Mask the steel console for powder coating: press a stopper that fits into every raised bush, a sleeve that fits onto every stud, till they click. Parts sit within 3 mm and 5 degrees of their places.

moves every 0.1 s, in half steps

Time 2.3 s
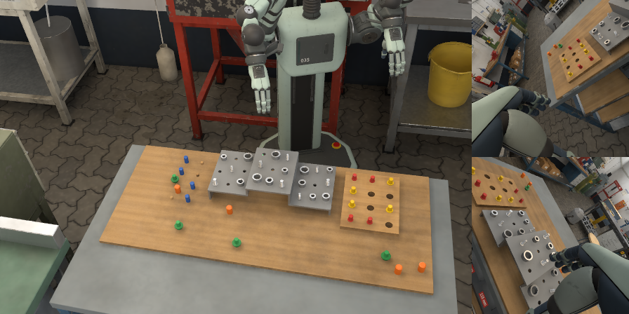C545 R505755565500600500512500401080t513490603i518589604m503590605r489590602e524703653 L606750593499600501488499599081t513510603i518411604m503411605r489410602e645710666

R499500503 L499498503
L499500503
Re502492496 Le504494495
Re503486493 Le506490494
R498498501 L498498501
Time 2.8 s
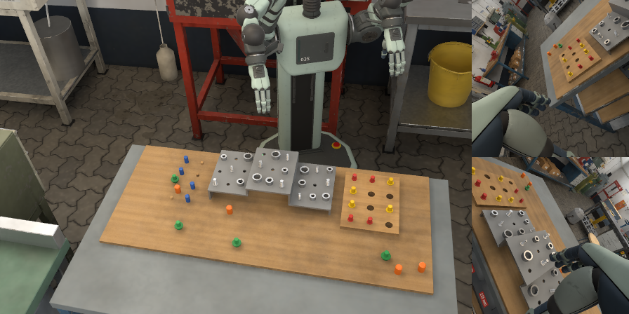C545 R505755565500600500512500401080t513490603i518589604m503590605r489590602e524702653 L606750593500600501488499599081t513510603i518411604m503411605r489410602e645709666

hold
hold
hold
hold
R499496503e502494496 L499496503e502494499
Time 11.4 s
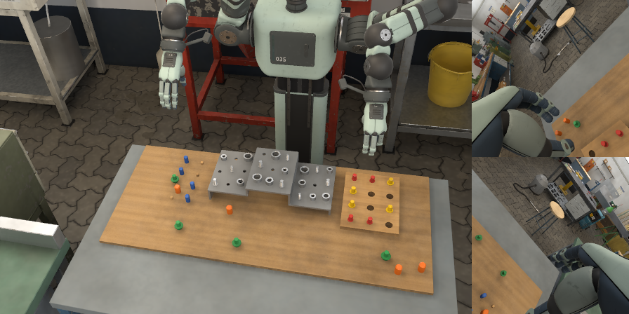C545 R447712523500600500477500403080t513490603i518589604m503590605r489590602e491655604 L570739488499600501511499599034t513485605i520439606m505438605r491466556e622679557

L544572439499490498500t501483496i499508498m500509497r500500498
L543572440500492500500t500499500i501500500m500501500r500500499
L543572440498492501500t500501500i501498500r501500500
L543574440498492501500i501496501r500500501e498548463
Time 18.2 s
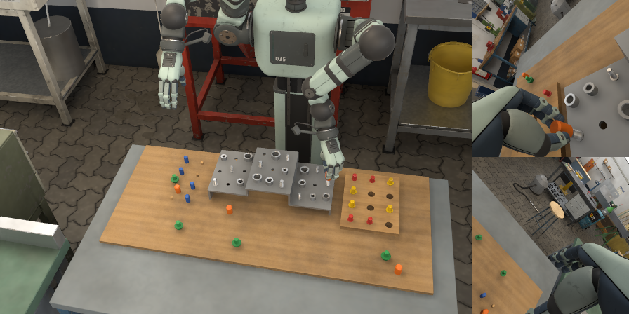C545 R447712523500600500477500403080t513490603i518589604m503590605r489590602e492655604 L550790515500600501471499596010t513475605i521453606m505451606r491465550e579690537

L502510503
L502510503
L501510502
L500510500
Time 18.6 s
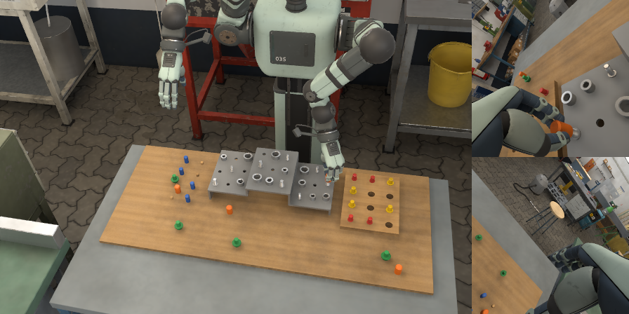C545 R447712523500600500477500403080t513490603i518589604m503590605r489590602e492655604 L551793515499600501471498596010t513475605i521453606m505451606r491465550e579691536

L501512502
L501512502
L499510503
L499510503
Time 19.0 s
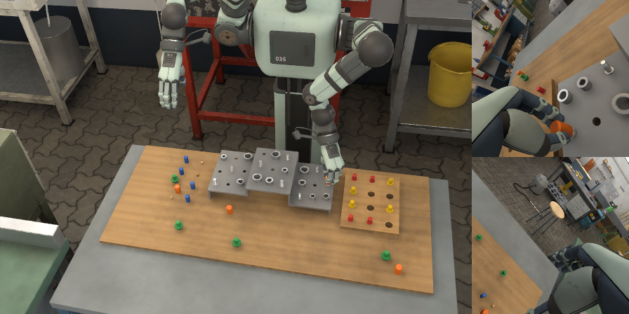C545 R447712523500600500477500403080t513490603i518589604m503590605r489590602e492655604 L551795515499600501471498596010t513475605i521453606m505451606r491465550e578693535

L501510502
L501508502
hold
hold
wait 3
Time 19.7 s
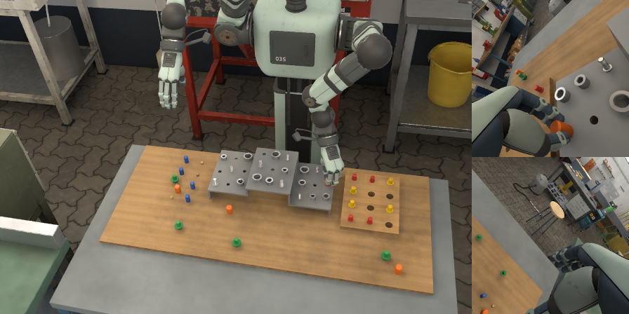C545 R447712523500600500477500403080t513490603i518589604m503590605r489590602e492655604 L551797515499600501471498596010t513475605i521453606m505451606r491465550e577695534

L503500501
hold
hold
Lr500499499
Lt501496499i499502499m500502499
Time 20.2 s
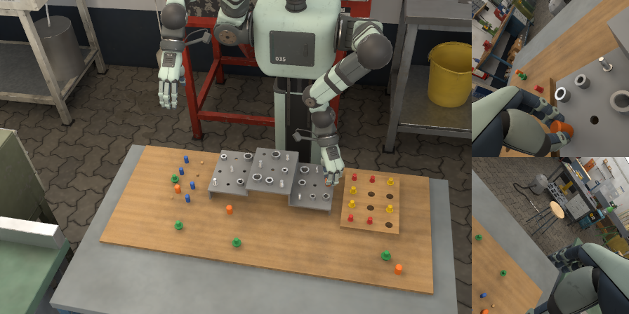C545 R447712523500600500477500403080t513490603i518589604m503590605r489590602e492655604 L551797515499600501472498596011t513475605i521453606m505451606r491465549e578695534

L501502502t500501500i500499500m500499500r500501500
Lr500501501
Li500499500
Lt500501500i500499500m500499500
L501496502i500498500m500498500
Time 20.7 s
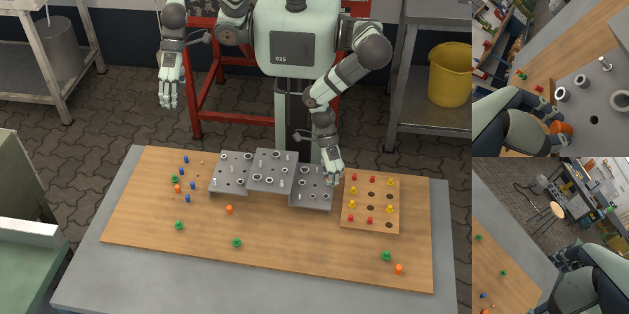C545 R447712523500600500477500403080t513490603i518589604m503590605r489590602e492655604 L551798515499600501471498596014t513477605i521451606m505450606r491465550e577695534

R501498502 L501484502t500505500i500494500m500494500
L501472502t500508500i499489500m500490500r500500503
L502472496t499506500m500491500r500501504
L505478490499500498500t499503500r500501504
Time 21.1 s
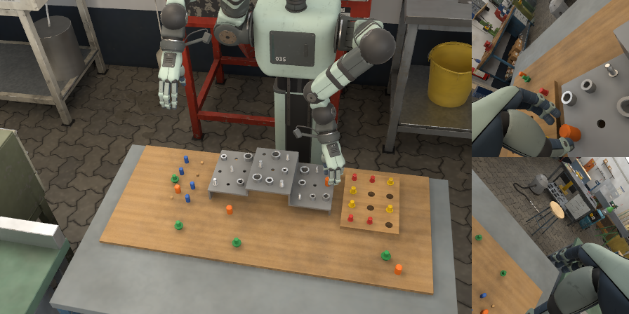C545 R447712523500600500477500403080t513490603i518589604m503590605r489590602e492655604 L551793514499600501471499596030t513484605i520441606m506441606r491466553e579692536

L509488480t499499500r500500503
L508498476t500498500r500500502
L505506482
L503510493
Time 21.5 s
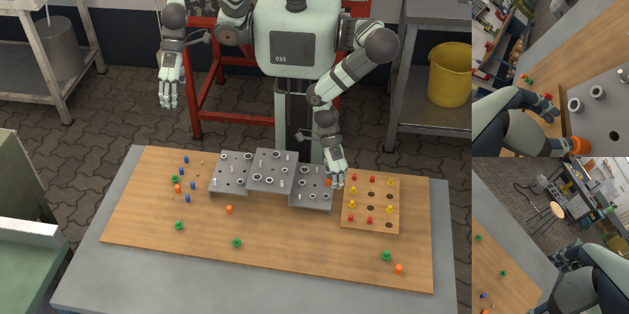C545 R447712523500600500477500403080t513490603i518589604m503590605r489590602e491655604 L552793510500600501471499596030t513482605i520440606m506439606r491466555e582691536

L501518502
L500528504
L500530504t500498500
Lt501499500i500500499
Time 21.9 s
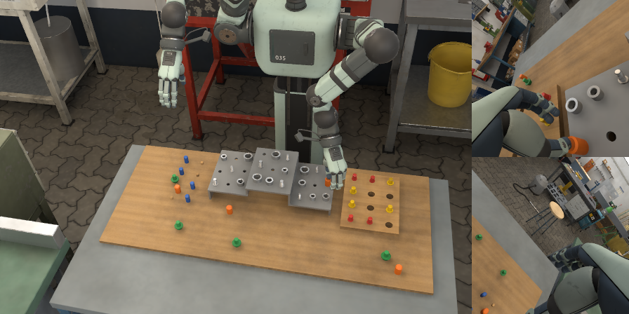C545 R447712524500600499477499403080t513490603i518589604m503590605r489590602e491655604 L552793510499600501472499596029t511481604i520440606m506439606r491466555e582692535

L504528500
hold
L506524501i500502500m500502500
L505502504t502501501i500499500m500501500
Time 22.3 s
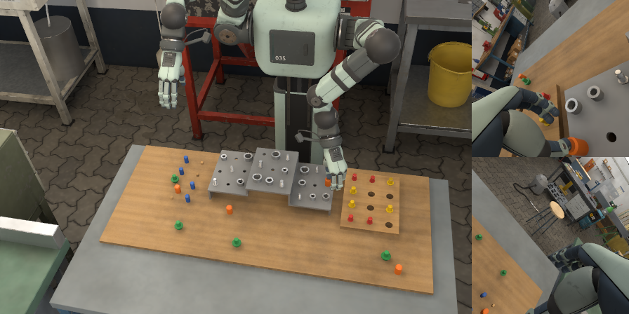C545 R447712524500600500477500403080t513490603i518589604m503590605r489590602e491655603 L552794510499600502472498596029t511482604i520440605m505440606r491466555e583692535

L508480505499498498500t502496500i500502500m500503499r500500499e503488508
L524472508496488498500t501495500i500503500m500504499r500500497e510484508
L542476518497478499500e511482510
L558492525497470499500t500501500i500500501m500499500r500500501e499480510
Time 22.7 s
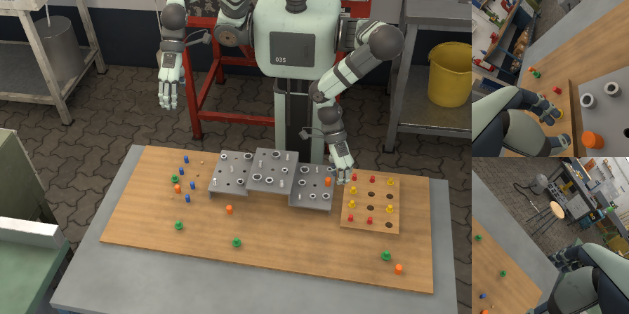C545 R447712523500600500477500403080t513490603i518589604m503590605r489590602e491655604 L558790511499600501462498592021t513477604i520443605m505444605r491466553e585689537

L567504524499466498500t500502500i500499500e497486507
L569510523499464498500t500502501
L569512523500464500500
L569512523500464500500
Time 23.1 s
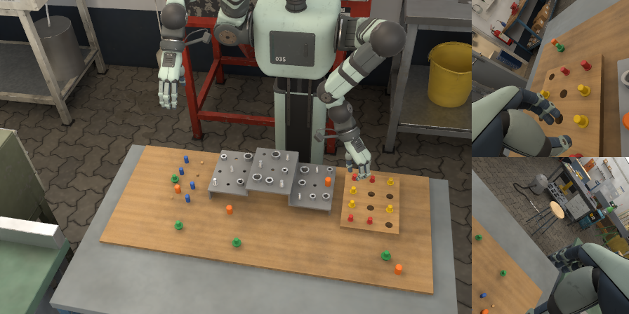C545 R447712523500600500477500403080t513490603i518589604m503590605r489590602e491655604 L572792516499600501440499580025t513480605i520442605m506441605r491466555e586688538

L569512523500466500500e508496502
L563512522500468500500e507494503
L553514521500472500500e512506497
L537520514500480500500
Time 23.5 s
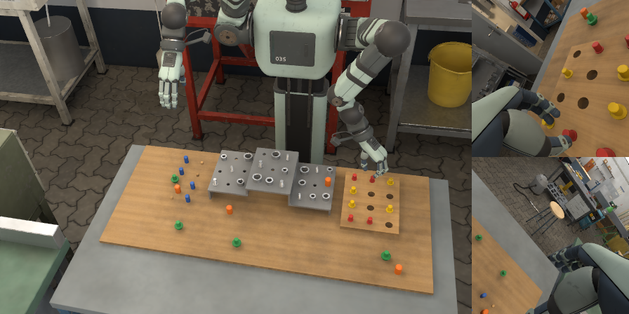C545 R447712523500600500477500403080t513490603i518589604m503590605r489590602e491655604 L585795520499600501424499565025t513480605i520442605m506441605r491466555e589688538

L524524508500488500500
L509516504500494500500
L502506503
hold
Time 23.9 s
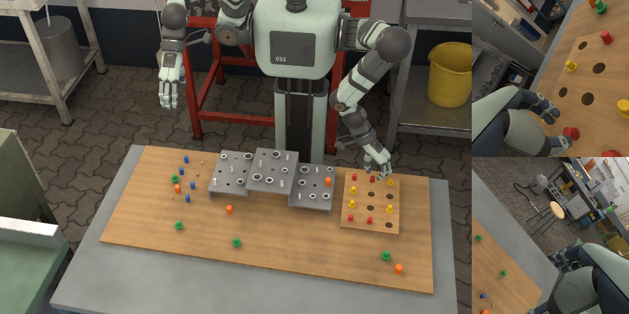C545 R447712523500600500477500403080t513490603i518589604m503590605r489590602e491655604 L587798520499600501421499561025t513480605i520442605m506441605r491466555e589691536

hold
hold
L498516501t500497499i500501500m500501500
L497532502499502498500t500493499i500504500m500504500
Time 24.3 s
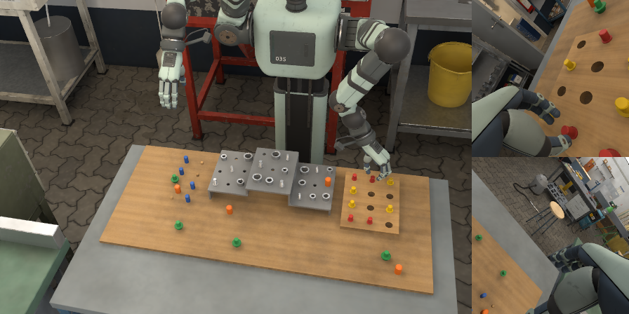C545 R447712523500600500477500403080t513490603i518589604m503590605r489590602e491655604 L587800520499600501421499562024t513478604i520442605m506442605r491466555e589692535

L498530504t500494500
L499518503i500504500m500504500
L499508503t500497500i500505500m500504500
L499504503t500496500m500504500
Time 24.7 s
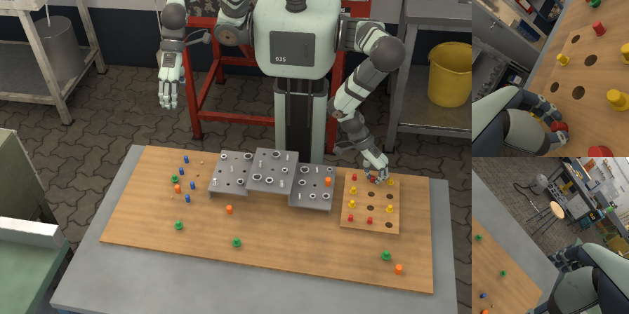C545 R447712523500600500477500403080t513490603i518589604m503590605r489590602e491655604 L586804521500600500422500562013t513473605i520448605m506447605r491466555e586696533

Lt500496500i500505500m500504500
Lt500499500i500505500m500505500
Lt500501500i500505500m500505500
Li500501500m500505500
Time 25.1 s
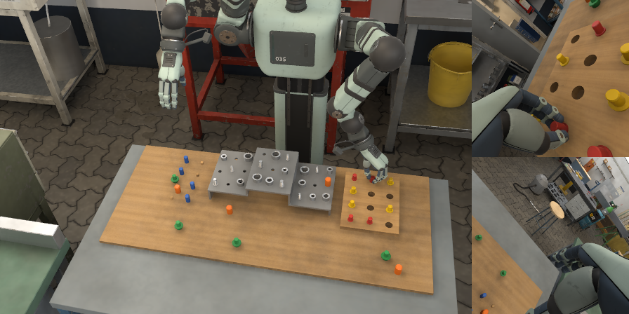C545 R447712523500600500477500403080t513490603i518589604m503590605r489590602e491655604 L586804520500600500422500562008t513473605i520452606m506452605r491466555e586696533

Lt500494498i499501499m500500499
Lt501489497i499502499m500500499r500500498
L499496503t500492498i500502499m500499499
L499478503i500503499r500500497
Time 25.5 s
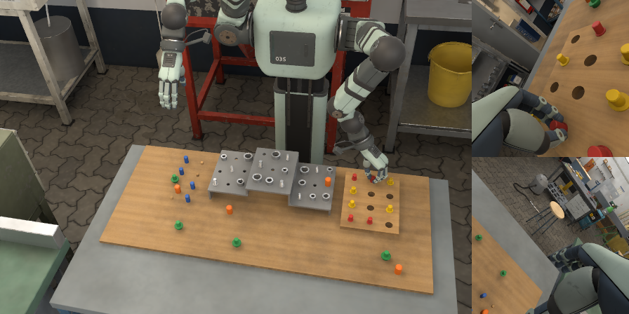C545 R447712523500600500477500403080t513490603i518589604m503590605r489590602e491655604 L586803521500600500422500562007t513470604i520451605m506450605r491466554e586696533

L496458505t500496499m499502499
L470442512t501496499r500500498
L438438518
L409450524
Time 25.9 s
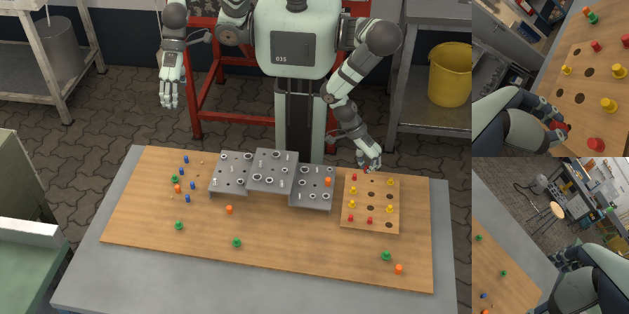C545 R447712523500600500477500403080t513490603i518589604m503590605r489590602e492655604 L580793522500600500422500562007t513470604i520452605m505451605r491466551e583687538

L397466527500498500500e404468532
L397482527
L409494524
L435508520
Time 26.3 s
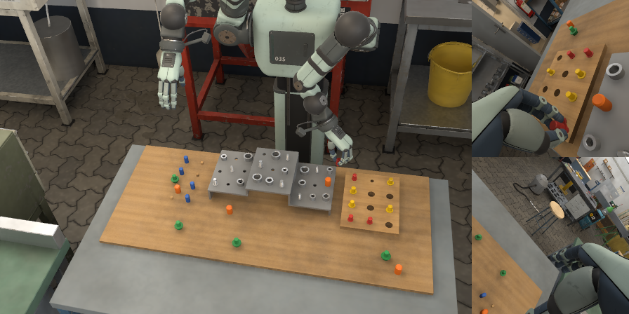C545 R446712523500600500477500403080t513490603i518589604m503590605r489590602e491655604 L557789528500600500421500562007t513470604i520452605m505451605r491466551e564683544

L462518512
L484516505i499503499r500499499
L497506502
hold
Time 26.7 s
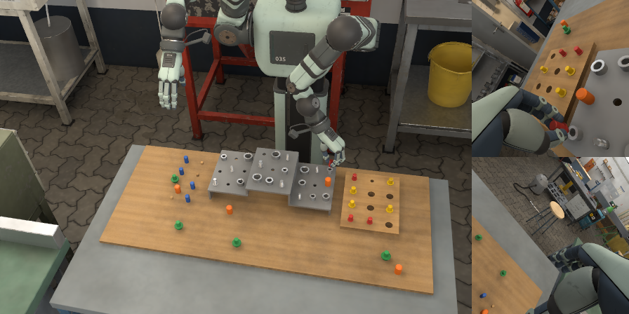C545 R447712523500600500477500403080t513490603i518589604m503590605r489590602e491655604 L554792529500600500421500562007t513471604i520452605m505451605r491465550e559686544

hold
L499502503498502501500
L498506504
L498508504
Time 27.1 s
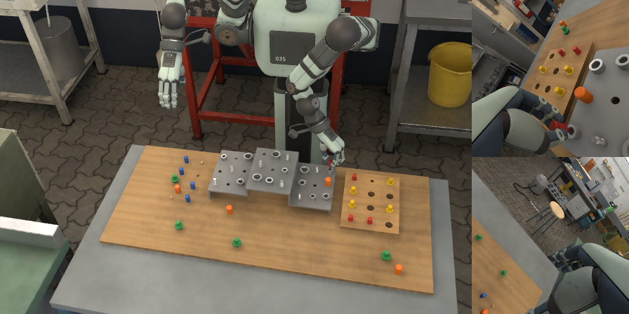C545 R447712523500600500477500403080t513490603i518589604m503590605r489590602e491655604 L554792529499600500422500562007t513471604i520452605m505451605r491465550e558686544

L499508503
L501510502
L503514501
L501512502
